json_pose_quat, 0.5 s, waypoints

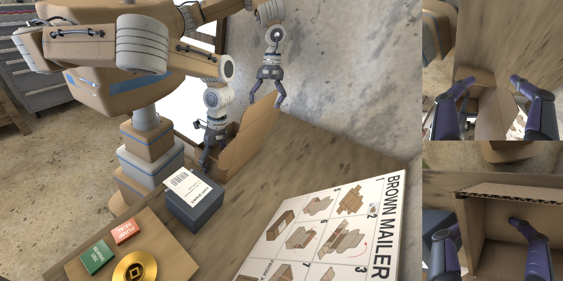R 422 -103 863, 9 -14 -99, 15 98 -12, 59, tips 0 -38 146, 0 37 146. L 482 166 981, 19 -27 -95, 96 27 11, 64, tips 0 41 146, 0 -40 147. Base. Camera 622 -508 1357, -36 67 -65, 85 52 7
{"right": {"position": [0.422, -0.103, 0.863], "rotation": [0.049, 0.073, 0.994, -0.065], "gripper": 0.059, "thumb": [0.000, -0.038, 0.146], "index": [0.000, 0.037, 0.146]}, "left": {"position": [0.482, 0.166, 0.981], "rotation": [0.157, 0.602, 0.781, -0.048], "gripper": 0.064, "thumb": [0.000, 0.041, 0.146], "index": [0.000, -0.040, 0.147]}, "base": [0.000, 0.000, 0.000]}

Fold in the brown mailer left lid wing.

{"right": {"position": [0.420, -0.102, 0.855], "rotation": [0.047, 0.072, 0.994, -0.073], "gripper": 0.089, "index": [0.000, 0.067, 0.145]}, "left": {"position": [0.517, 0.167, 0.981], "rotation": [0.172, 0.728, 0.660, -0.071], "index": [0.000, -0.040, 0.146]}}
